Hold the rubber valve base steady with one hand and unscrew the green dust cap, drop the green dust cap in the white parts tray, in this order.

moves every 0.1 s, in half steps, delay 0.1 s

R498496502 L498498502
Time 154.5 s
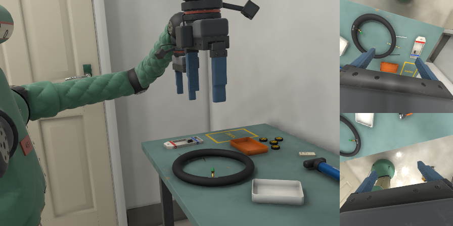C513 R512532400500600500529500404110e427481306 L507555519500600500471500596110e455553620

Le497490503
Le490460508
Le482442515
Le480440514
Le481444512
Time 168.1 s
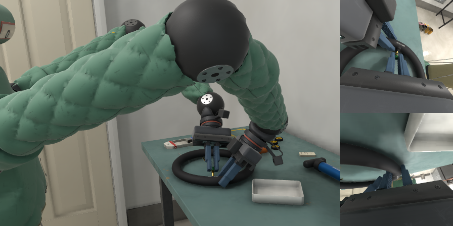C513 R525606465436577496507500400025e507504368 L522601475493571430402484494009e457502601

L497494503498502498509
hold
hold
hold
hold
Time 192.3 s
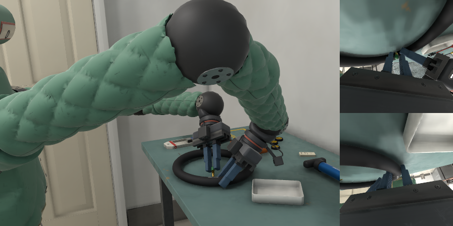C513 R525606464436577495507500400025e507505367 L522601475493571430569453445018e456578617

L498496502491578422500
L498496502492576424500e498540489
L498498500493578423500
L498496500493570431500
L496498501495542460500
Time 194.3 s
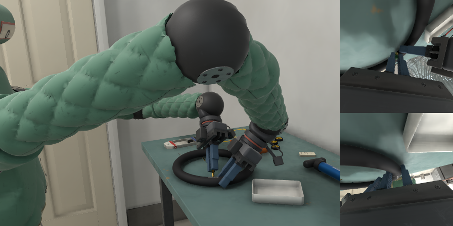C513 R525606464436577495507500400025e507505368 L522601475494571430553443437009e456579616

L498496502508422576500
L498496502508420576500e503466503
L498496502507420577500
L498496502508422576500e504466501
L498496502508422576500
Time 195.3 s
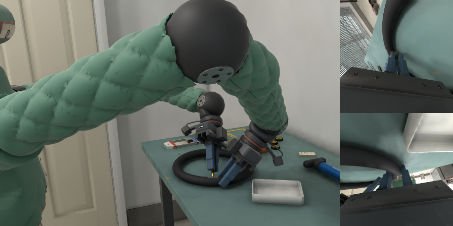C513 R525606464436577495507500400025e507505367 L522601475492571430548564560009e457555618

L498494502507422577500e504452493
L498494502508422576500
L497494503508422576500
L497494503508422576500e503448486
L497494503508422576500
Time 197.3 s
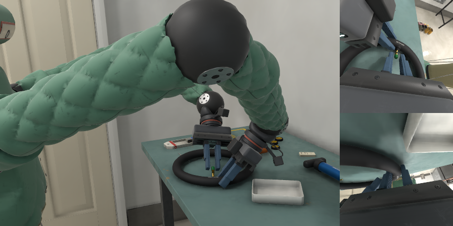C513 R525606464436577495507500400025e507505367 L522600475493570429401484494018e456517610

L496496499495552448500e509560514
L496498499491574428500e510584521
L498500502490578424500
L498500502491578422500e506588518
L498498500491578422500
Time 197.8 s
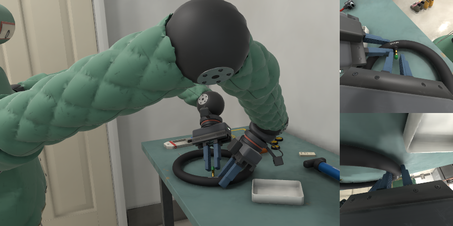C513 R525606464436577495507500400025e507505367 L522600475493571430419537546018e457529615

L497498497492578424500e506582510
L498498500492578424500
L498498500491578422500e503576505
L498500502490576424500
L496498501490578424500e502566498
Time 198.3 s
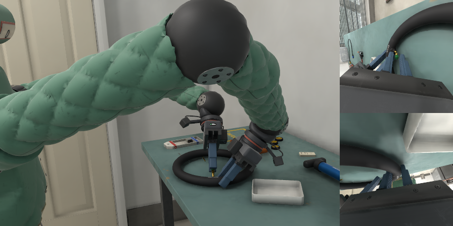C513 R525606464436577495507500400025e507505367 L522601475492571430509570571018e457548618

L498498500493578423500
L498496498492576424500
L498496500492576424500e501560494
L498498502491578422500e499554496
L498498502490578424500
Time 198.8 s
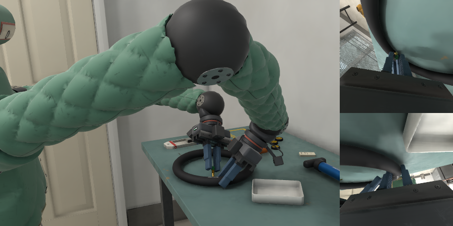C513 R525606464436577495507500400025e507505367 L522601475493572431590534526018e457563618

L498500500492576424500e503554488
L498496500492576424500
L498496502492576424500e500546490
L498498502490576424500
L498496500490576424500e498544491
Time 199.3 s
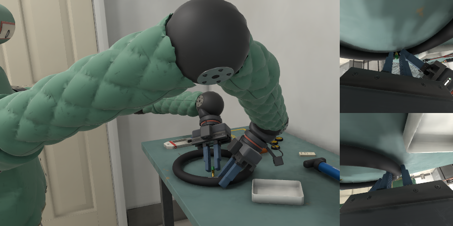C513 R525606464436577495507500400025e507505367 L522601475494571430582464456018e456575617

L496498499492576424500
L498498500493578423500e501540486
L498498500491578422500
L498496502490578424500e499538487
L498496502492576424500
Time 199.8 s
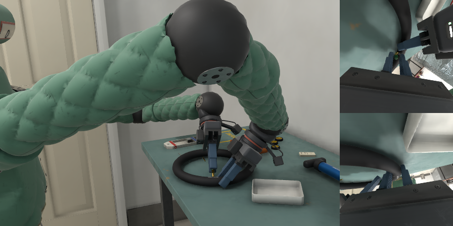C513 R525606464436577495507500400025e507505367 L522601475494571430494429430018e455585615

L498496500494556443500
L496498499496526472500
L498498502499506494500
hold
L498496502500500500482
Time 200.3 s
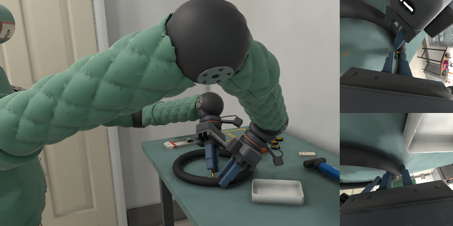C513 R525606464436577495507500400025e507505367 L522601475494571430449437441018e455590614

hold
hold
hold
hold
L498496500501480521500
L498496500505448552500e503482505
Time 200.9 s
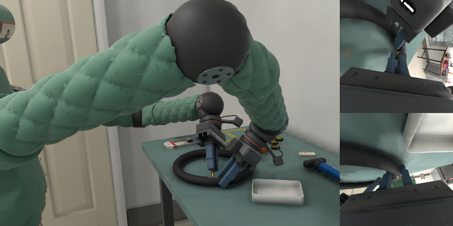C513 R525606464436577495507500400025e507505367 L522601475494571430449437441009e455590614

L498496500507428571500
L498496502508424576500
L496496501508422576500e503474505
L498496502508422576500
L498496500508424576500e506472501
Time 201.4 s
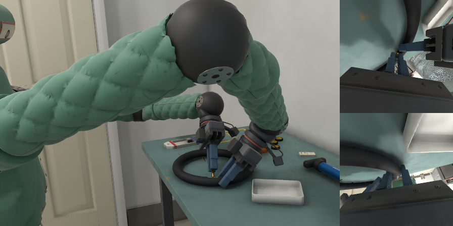C513 R525606464436577495507500400025e507504368 L522601475494571430535436432009e455582616

L498496500507422577500
L498496502508422576500e503468505
L498496502508422576500
L498496502508422576500e503466503
L498496502508422576500
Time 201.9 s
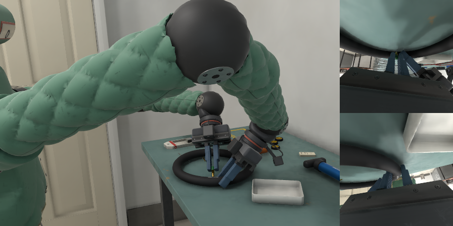C513 R525606464436577495507500400025e507505367 L522601475493572431598492482009e456572618

L498496502508422576500
L496496501507422577500e504464499
L496496501507422577500
L498496500507422577500e505458497
L498496502507422577500
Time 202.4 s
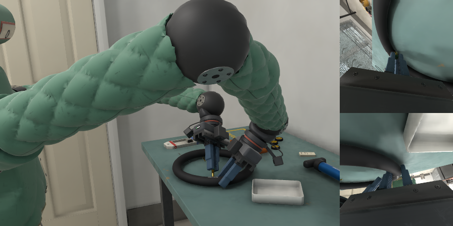C513 R525606464436577495507500400025e507505367 L522601475493572430557560556009e457556619

L498494502508424576500
L496496501508424576500e503456495
L498494502508422576500
L497494503508424576500e505448487
L497494503508422576500
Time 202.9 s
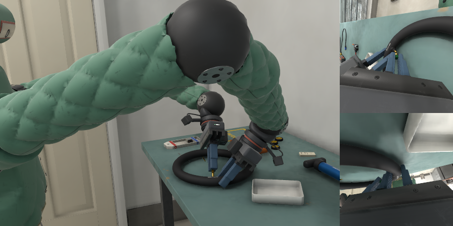C513 R525606464436577495507500400025e507504367 L522601475492571430469565570009e457544618

L497492503508422576500
L497492503508422576500e502444484
L498494502508424576500e506440475
L498496502508424576500
L498498502506444555500
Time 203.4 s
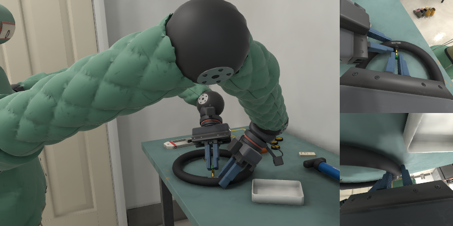C513 R525606464436577495507500400025e507505367 L522600475492570429403510520009e457525614

L498498502503474525500
hold
hold
L498496502
L499490506
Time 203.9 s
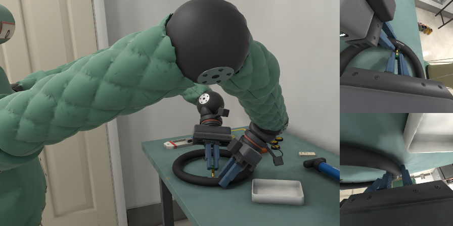C513 R525606464436577495507500400025e507505367 L522600476493570429401484494009e456519611

L499484512e500520508
L498476516e496530518
L498474518e494526517
L499482512e498516508
Le507514497
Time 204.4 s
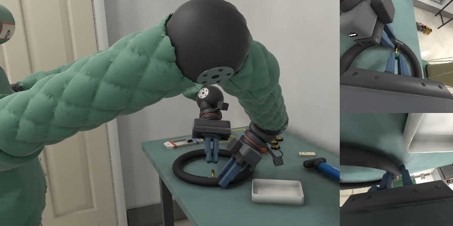C513 R525606464436577495507500400025e507505367 L522596479493570429401484494009e454520615

hold
hold
R498498502500500500524 L497494503502500498500
R498494502 L499492504
R498482498 L502488500504500499500
